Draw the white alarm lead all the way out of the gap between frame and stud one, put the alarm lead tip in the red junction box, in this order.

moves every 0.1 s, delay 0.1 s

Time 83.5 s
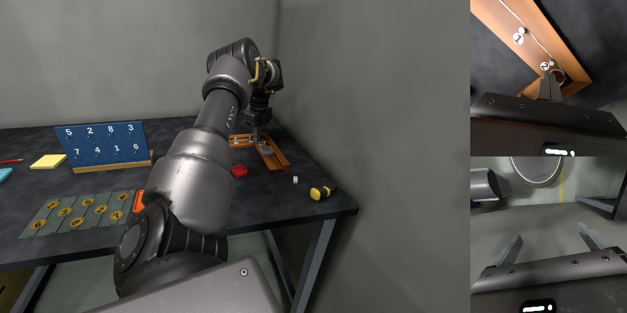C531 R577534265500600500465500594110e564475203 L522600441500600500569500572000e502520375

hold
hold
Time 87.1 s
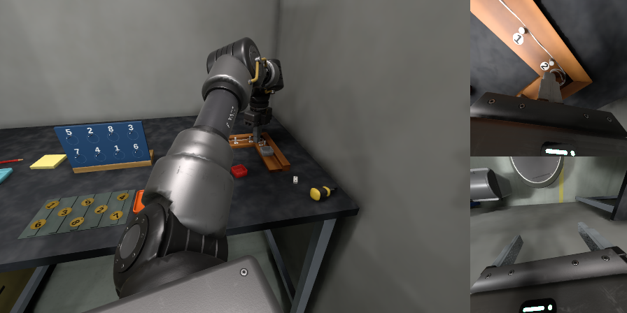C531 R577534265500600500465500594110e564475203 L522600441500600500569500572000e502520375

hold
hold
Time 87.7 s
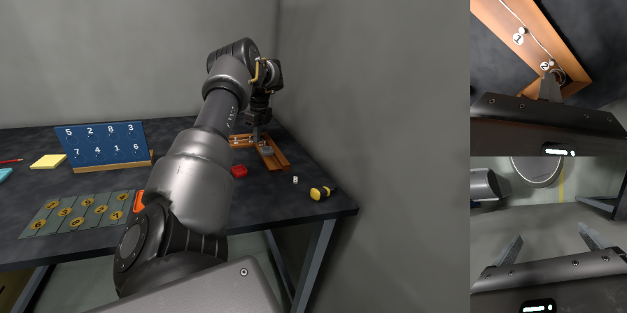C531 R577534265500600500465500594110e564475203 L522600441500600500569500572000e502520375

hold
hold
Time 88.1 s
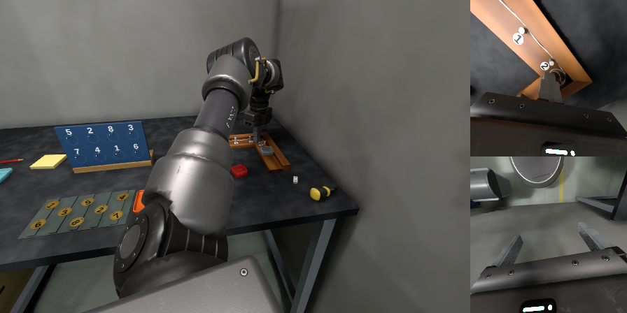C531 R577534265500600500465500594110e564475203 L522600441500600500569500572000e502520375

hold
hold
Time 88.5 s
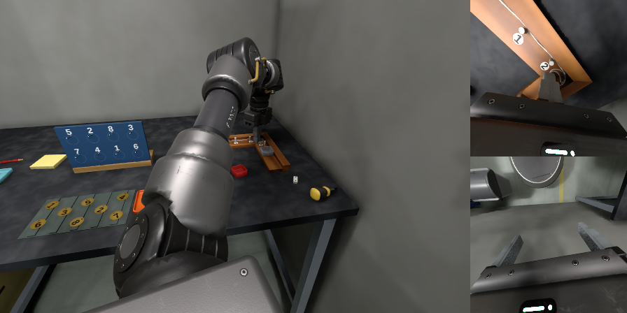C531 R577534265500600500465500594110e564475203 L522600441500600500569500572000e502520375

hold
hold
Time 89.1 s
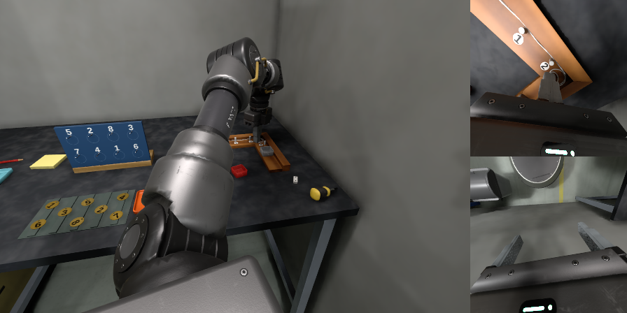C531 R577534265500600500465500594110e564475203 L522600441500600500569500572000e502520375

hold
hold
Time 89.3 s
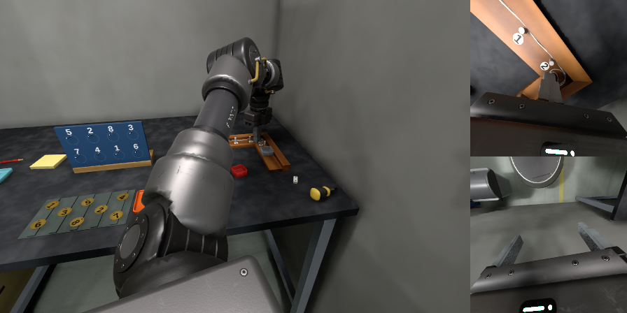C531 R577534265500600500465500594110e564475203 L522600441500600500569500572000e502520375

hold
hold
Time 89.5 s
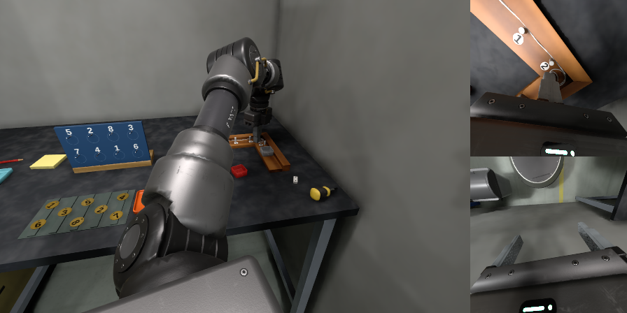C531 R577534265500600500465500594110e564475203 L522600441500600500569500572000e502520375

hold
hold
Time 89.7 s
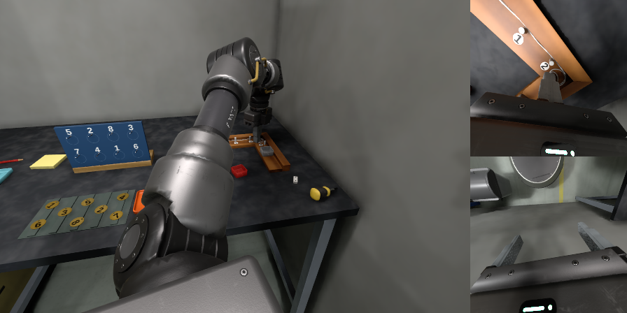C531 R577534265500600500465500594110e564475203 L522600441500600500569500572000e502520375

hold
L499487500
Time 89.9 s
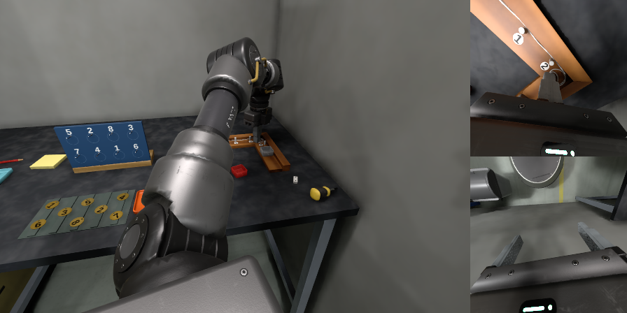C531 R577534265500600500465500594110e564475203 L522600441500600500569500572000e502520375

L498474500500500499500
L495459500500498498500
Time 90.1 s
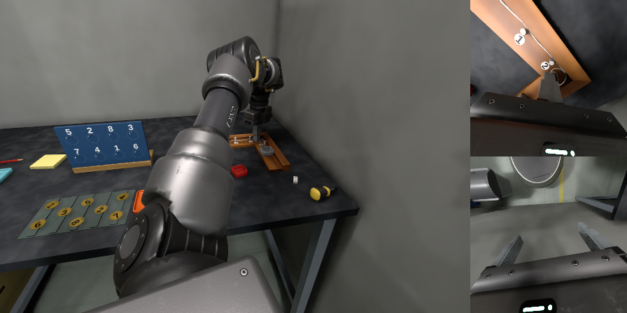C531 R577534265500600500465500594110e564475202 L522597441500600500569500572000e502519375

L490452501499495496500
L486448502499494495500
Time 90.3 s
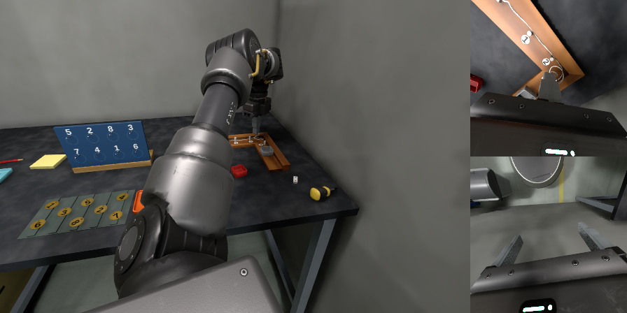C531 R577534265500600500465500594110e564475203 L521588441501600500568499573000e502516373

L483447503498493494500
L481449502498493494500
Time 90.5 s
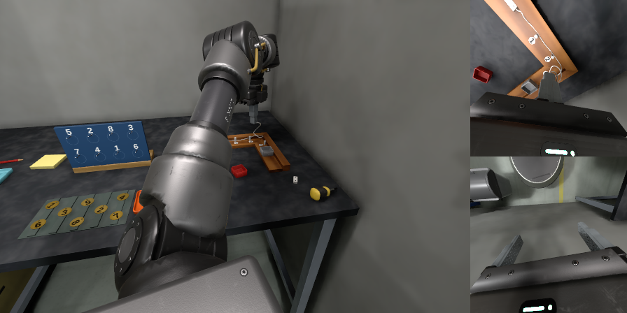C531 R577534265500600500465500594110e564475203 L518577442506600499565497576000e501513372

L481448502498493494500
L481448501498491496500
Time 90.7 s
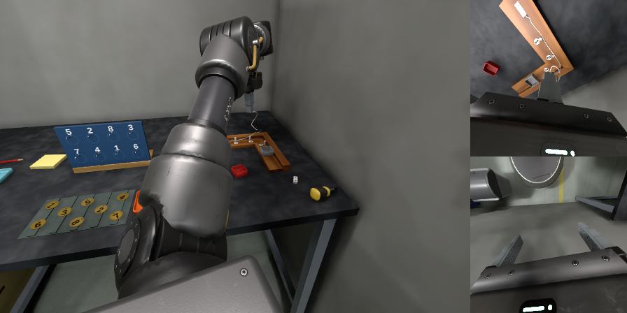C531 R577534265500600500465500594110e564475202 L514567442510599498560495580000e499510371

L480448500498488498500
L479449500498486499500
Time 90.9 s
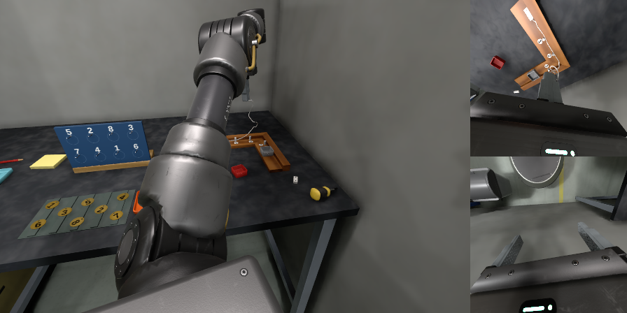C531 R577534265500600500465500594110e564475203 L510556443513599498555495584000e498509371

L479450499498484500500e490504504
L478451495498483501500e485497501
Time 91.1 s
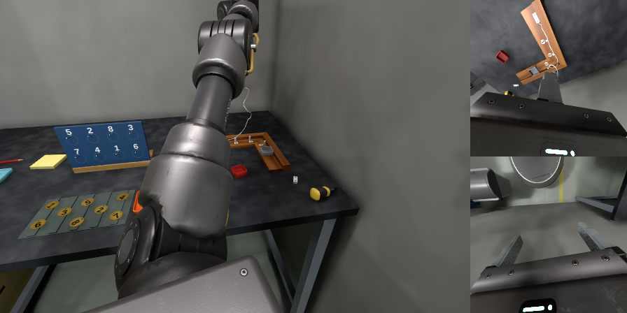C531 R577534265500600500465500594110e564475203 L506546443514599498546495589000e497510371

L480456490498483500500e483489496
L486472483498484500500e490471482
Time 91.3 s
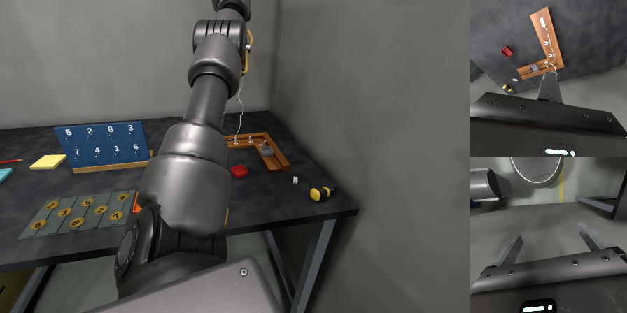C531 R577535265500600500465500594110e564475202 L501536441514599498535497594000e495510371

L493489476498486500500e498458471
L497499469498486501500
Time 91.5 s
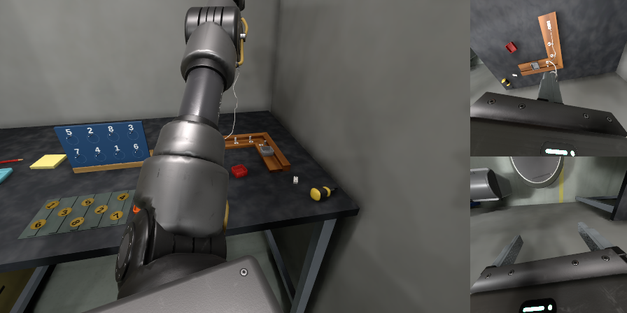C531 R577534265500600500465500594110e565475202 L499531438515599499524498597000e492505369

L498503463498484501500
L497504462497485501500e497468470
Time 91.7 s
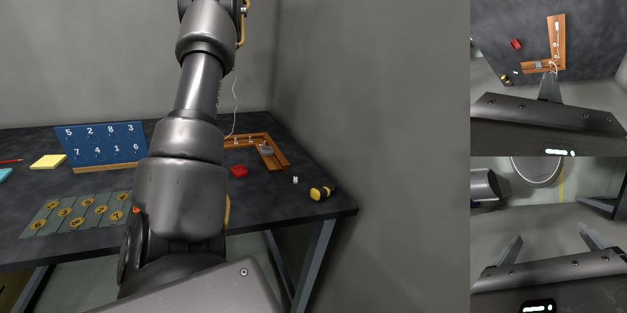C531 R577535265500600500465500594110e564475203 L498532431515599499514499599000e492495362

L496504468497488501500e511490489
L499504479498492501500e524508504
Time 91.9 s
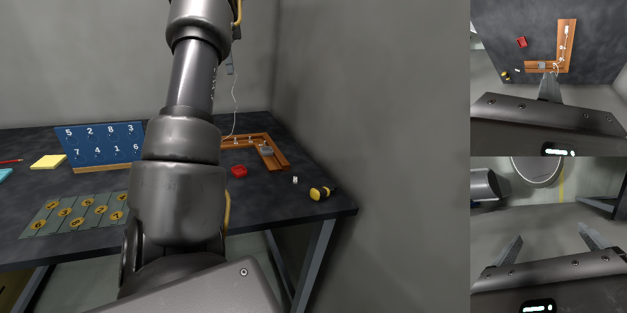C531 R577535265500600500465500594110e564476203 L498532424515599499504501600000e491488355

L503504492499496501500e521511508
Le511507504
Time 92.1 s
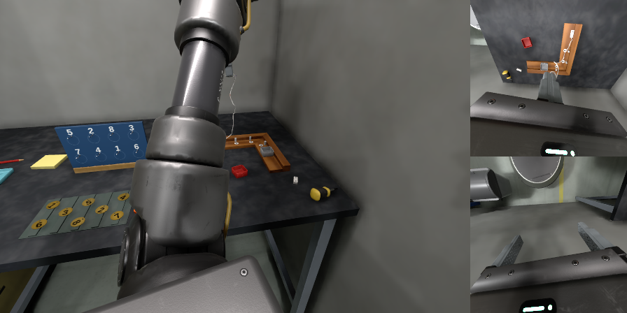C531 R577535265500600500465500594110e564475203 L497533420514599499498501600000e494489355

hold
hold
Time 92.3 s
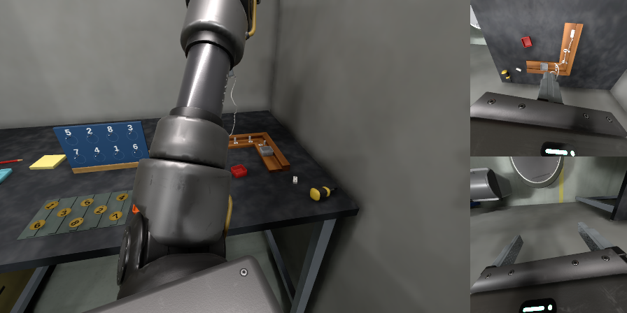C531 R577535265500600500465500594110e564475202 L498533420514599499498502600000e496490355

hold
hold
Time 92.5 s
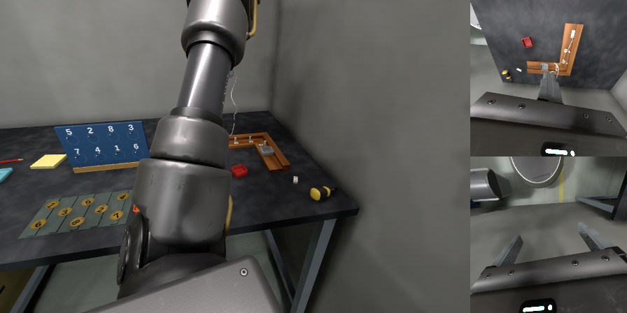C531 R577534265500600500465500594110e564475203 L498533420514599498498502600000e497490356

hold
L501501500
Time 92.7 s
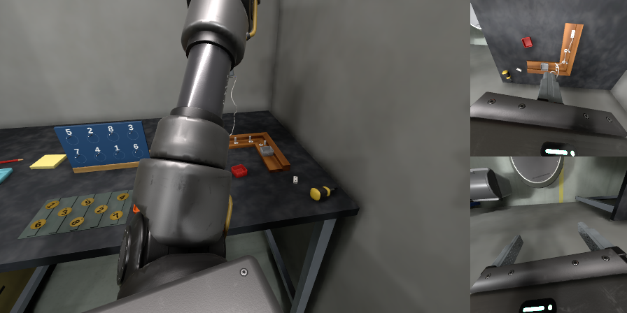C531 R577534265500600500465500594110e564475203 L498533420514599498498502600000e497490356

hold
hold
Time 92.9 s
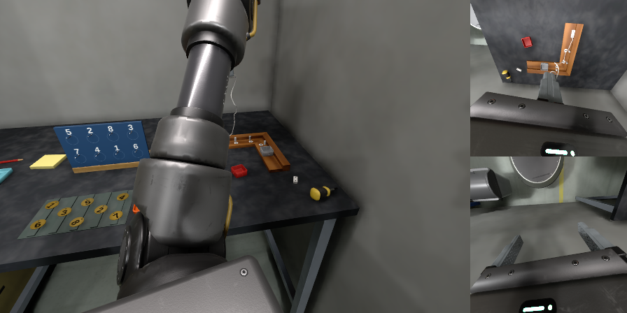C531 R577534265500600500465500594110e564475203 L498533420514599498498502600000e497490356

hold
hold
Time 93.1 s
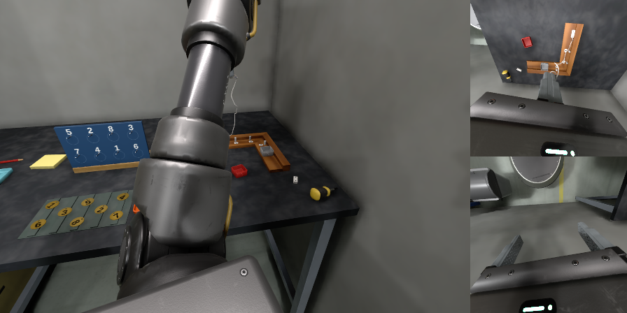C531 R577534265500600500465500594110e564475203 L498533420514599498498502600000e497490356

hold
hold
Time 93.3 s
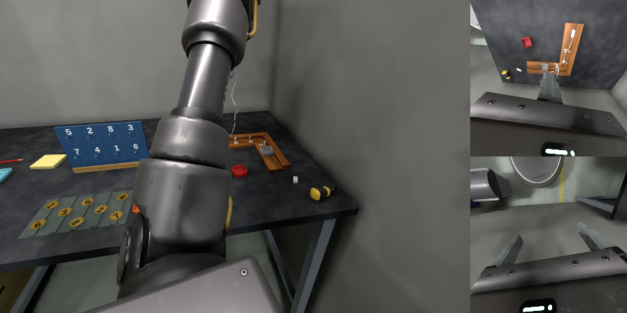C531 R577534265500600500465500594110e564475203 L498533420514599498498502600000e497490356

hold
hold
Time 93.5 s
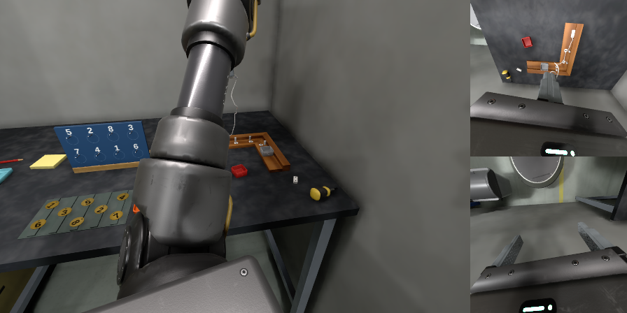C531 R577534265500600500465500594110e564475203 L498533420514599498498502600000e497490356

hold
L501502496500496499500
L502505491500491499500e491494496
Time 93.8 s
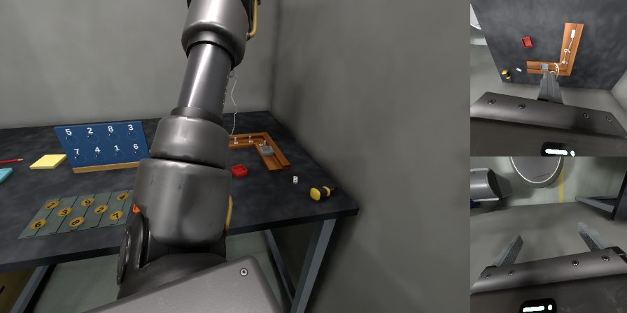C531 R577534265500600500465500594110e564475203 L498533420514599498498502600000e497490356

L503507485499486499500e466483487
L505508482499483499500e445480483
